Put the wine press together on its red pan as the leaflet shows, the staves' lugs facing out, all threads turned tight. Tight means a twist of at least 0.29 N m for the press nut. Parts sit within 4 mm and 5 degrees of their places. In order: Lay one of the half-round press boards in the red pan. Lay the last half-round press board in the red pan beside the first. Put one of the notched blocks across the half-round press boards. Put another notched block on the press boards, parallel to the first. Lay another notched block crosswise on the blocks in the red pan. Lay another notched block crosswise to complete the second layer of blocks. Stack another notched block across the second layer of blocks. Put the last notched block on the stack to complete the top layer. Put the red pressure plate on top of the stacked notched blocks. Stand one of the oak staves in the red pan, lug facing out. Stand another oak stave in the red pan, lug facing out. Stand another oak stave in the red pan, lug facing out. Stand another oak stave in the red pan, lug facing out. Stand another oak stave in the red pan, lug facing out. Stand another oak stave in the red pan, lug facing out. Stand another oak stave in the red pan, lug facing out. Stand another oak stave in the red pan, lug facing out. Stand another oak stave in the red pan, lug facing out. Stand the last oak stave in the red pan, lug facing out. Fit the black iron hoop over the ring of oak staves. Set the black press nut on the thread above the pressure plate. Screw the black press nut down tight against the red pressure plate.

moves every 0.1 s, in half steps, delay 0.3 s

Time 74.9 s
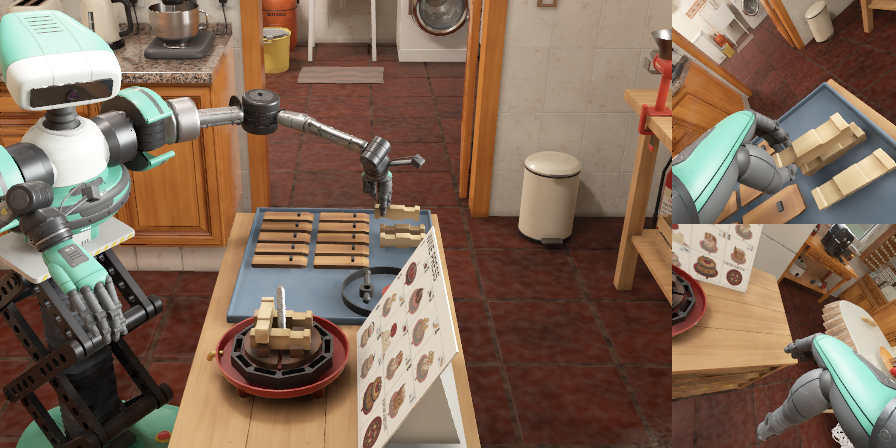C527 R402686539500600500581500441096t515488623i521606624m504606625r487607622l472604602e308679551 L527730729500600500488500401018t515469624i524436625m506436625r490460559l479459553e451671746

L452470375498548501500m499512495
L451474373498548501500t502477492r500498499
L452478375501548502500e514490464
L452480375501548502500e516488456
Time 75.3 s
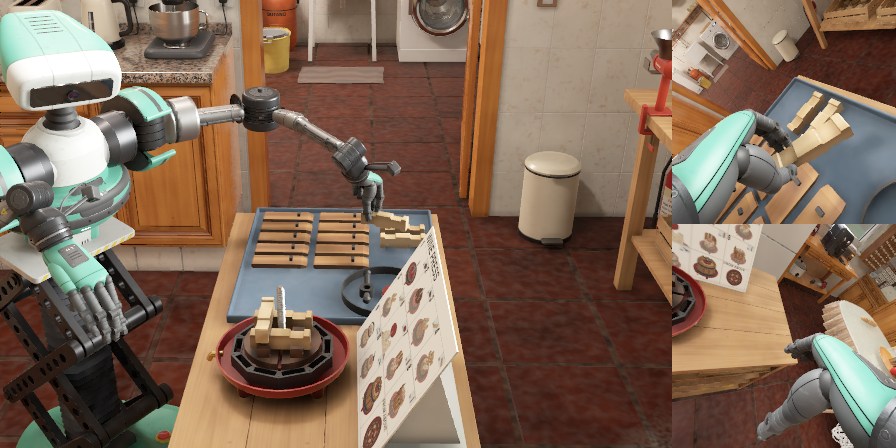C527 R402686539500600500581500441096t515488623i521606624m504606625r487607622l472604602e308679551 L519722704500600501459501409018t515470624i524436625m506436625r490458556l478458551e452669745

L452480375500548500500e516490451
L451484376498548501500e515494447
L451484373498548501500e514492441
L451486373498548501500e512494437
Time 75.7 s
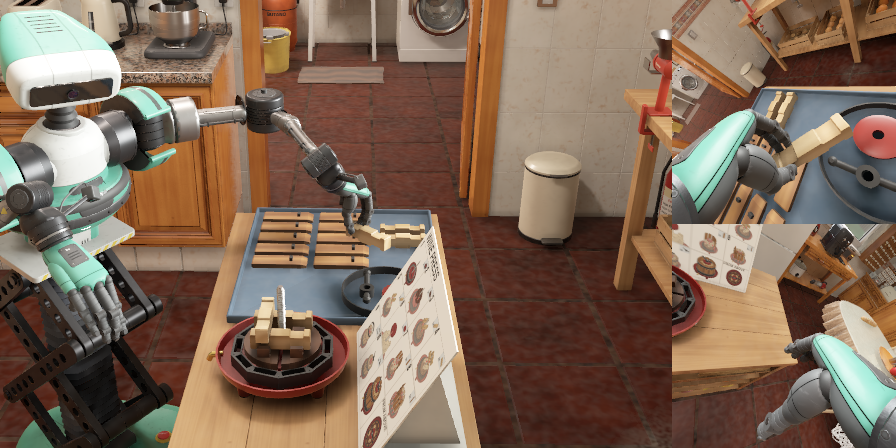C527 R402686539500600500581500441096t515488623i521606624m504606625r487607622l472604602e308679551 L509718678500600501431501428018t515470624i524436625m506436625r490457556l478458551e455667737

L452488375498548501500e509494432
L451488376498548501500e506494431
L451490376499548498500e502494429
L452494375499544498500e498496422
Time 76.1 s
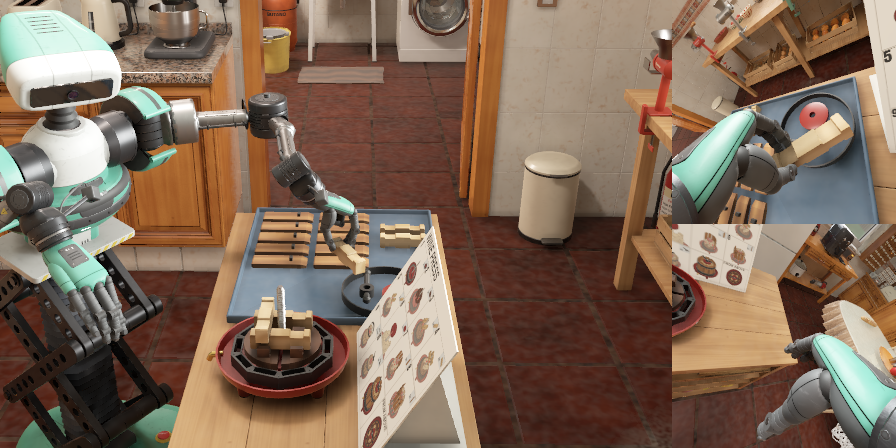C527 R402686539500600500581500441096t515488623i521606624m504606625r487607622l472604602e308679551 L500715651499600501410500456018t515470624i524436625m506436625r490457556l478458551e458666725

L452494375497538499500e493496416
L454498381498530501500e487500410
L457500391498522501500e482500413
L466504414497512499500
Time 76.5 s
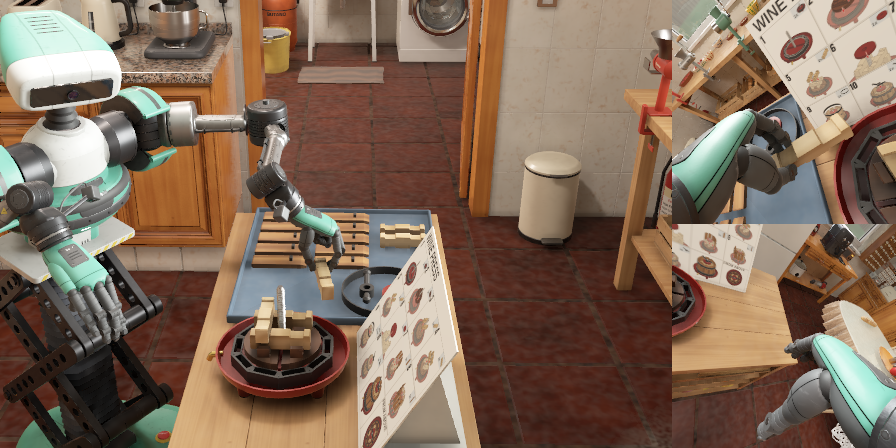C527 R402685539500600500581500441096t515488623i521606624m504606625r487607622l472604602e308679551 L491714625500600501401500487018t515470624i524436625m506436625r490457556l478458551e459664709

L476506440499506498500
L487508461
L492508475
L496506489
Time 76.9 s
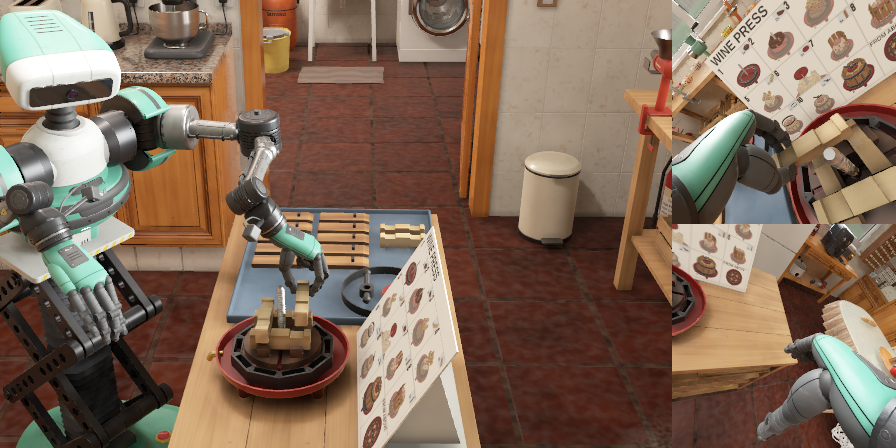C527 R402686538500600500581500441096t515488623i521606624m504606625r487607622l472604602e308679551 L483714604499600501400499501018t515470624i524436625m506436625r490457556l478458551e456664691

hold
hold
hold
L500498500
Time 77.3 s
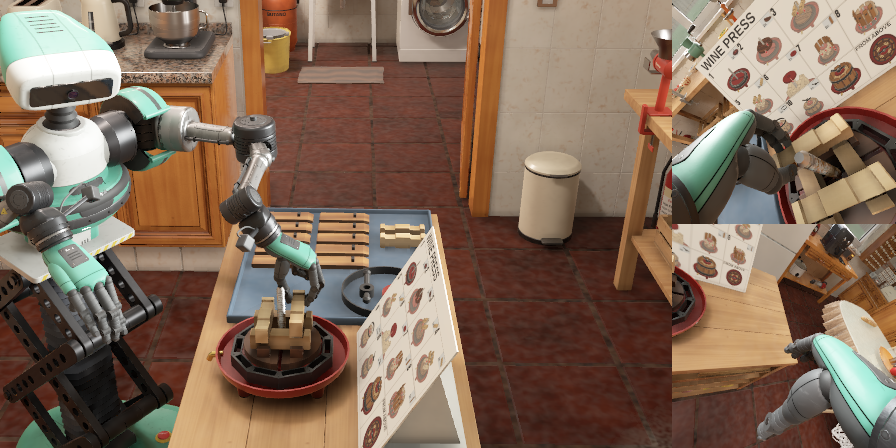C527 R402686539500600500581500441096t515488623i521606624m504606625r487607622l472604602e308679551 L482716599500600501400500501018t515470624i524436625m506436625r490457556l478458551e454665685

L500498500498500501500
L502500499497500499500
L502502499497500499500
L502506499
L500508500
L500512500
